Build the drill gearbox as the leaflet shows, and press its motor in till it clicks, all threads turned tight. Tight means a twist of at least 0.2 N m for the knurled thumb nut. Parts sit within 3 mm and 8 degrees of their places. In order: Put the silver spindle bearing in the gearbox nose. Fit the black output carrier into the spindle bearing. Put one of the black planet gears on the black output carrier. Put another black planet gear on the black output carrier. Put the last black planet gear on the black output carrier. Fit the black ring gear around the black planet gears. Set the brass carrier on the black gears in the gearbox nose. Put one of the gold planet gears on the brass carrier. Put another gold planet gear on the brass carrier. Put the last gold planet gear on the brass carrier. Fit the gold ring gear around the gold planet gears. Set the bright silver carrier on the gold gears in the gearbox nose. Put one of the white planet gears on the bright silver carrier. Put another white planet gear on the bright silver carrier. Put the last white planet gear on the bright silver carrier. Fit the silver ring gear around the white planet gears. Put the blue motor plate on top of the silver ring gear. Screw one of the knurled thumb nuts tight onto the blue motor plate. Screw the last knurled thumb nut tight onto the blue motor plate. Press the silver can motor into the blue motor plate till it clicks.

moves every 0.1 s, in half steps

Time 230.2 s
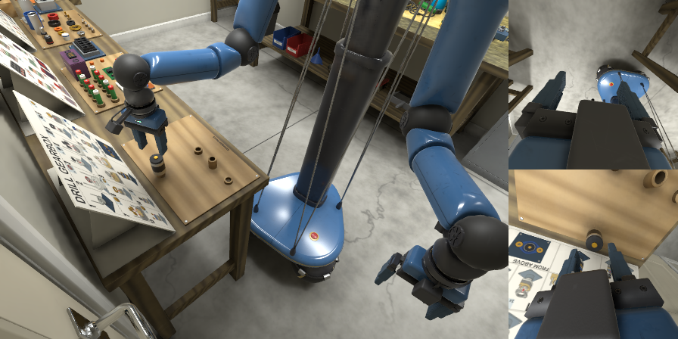C548 R442641390500600501595500470051e499590445 L588641297500600500421500561094e605592375

hold
hold
hold
R500520500
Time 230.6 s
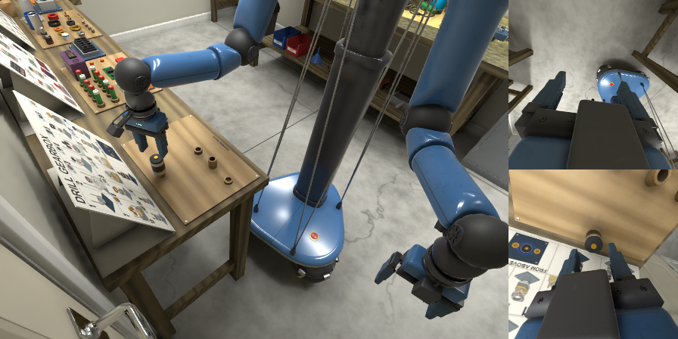C548 R442642390500600500595500470051e499590445 L588641298500600500421500561094e605592375

R502542499
R502552501
R500552500
R499546502
